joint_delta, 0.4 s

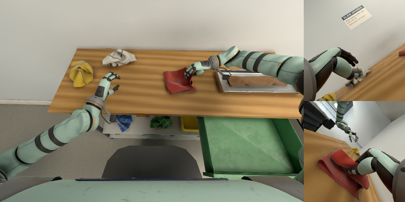R joints 72 57 -90 66 -27 76 45, 514 -179 885, -5 52 -85, -8 85 52, 0, tips 11 31 106, 15 41 105, 6 41 106. L joints 9 51 -38 135 124 47 -103, 438 148 943, 73 -34 -60, -61 7 -79, 23, tips 12 -21 104, 18 -57 106, 4 -57 106. Torso joints 248. Base. Head 0 55. Camera 125 0 1355, 47 0 -88, 0 -100 0

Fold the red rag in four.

R496500500502500497498500t503523491i502488495m499492496 L500500500500500500500499t500500500i500500500m500500500
